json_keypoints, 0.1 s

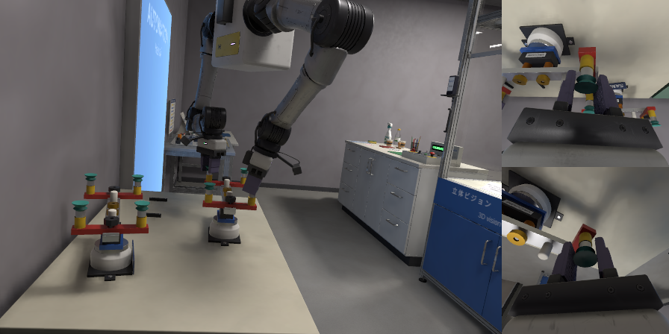R 141 68 192, 0 0 -100, 34 -94 0, 30. L 123 351 197, 22 -15 -96, 57 82 0, 30. Base. Camera 599 1258 439, -45 -87 -18, -89 44 10
{"right": {"points": [141.4, 68.8, 312.4, 132.8, 92.1, 192.3, 149.9, 44.8, 192.4]}, "left": {"points": [96.2, 369.1, 312.9, 136.9, 371.1, 197.3, 108.5, 330.3, 197.3]}, "base": [0.0, 0.0, 0.000]}

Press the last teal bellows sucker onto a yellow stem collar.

{"right": {"points": [140.9, 68.4, 301.4, 137.3, 77.3, 181.4, 144.1, 58.3, 181.5]}, "left": {"points": [96.4, 369.1, 302.0, 128.5, 358.9, 186.4, 117.1, 342.5, 186.4]}, "base": [0.1, 0.2, 0.000]}
